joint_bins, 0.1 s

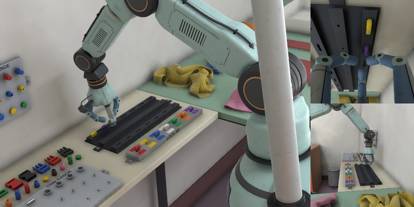R joints 19 50 79 -12 43 35, 528 -243 37, -5 -18 -98, 71 -70 9, 20, tips 0 -19 133, 16 9 133, -16 9 132. Torso joints 277. Base. Camera -176 1067 855, 34 -82 -46, -94 -34 -7

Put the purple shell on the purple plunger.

127 131 126 128 128 129 37 128 128 128 128 128 128 128 128 128 128 128 128 128
